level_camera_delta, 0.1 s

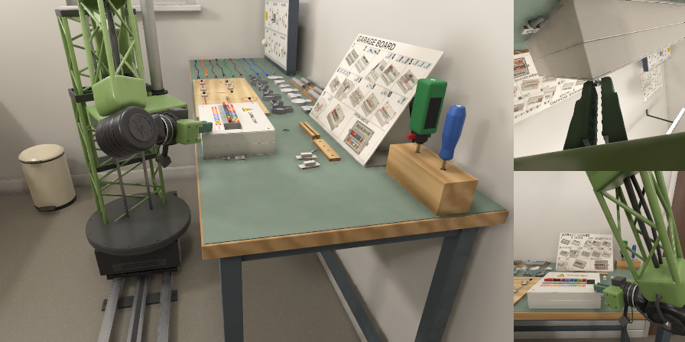R -119 294 844, 56 22 80, -82 2 57, 8. Base. Camera 377, 0 45 90, 100 0 0

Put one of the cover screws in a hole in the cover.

R500502500500500499510
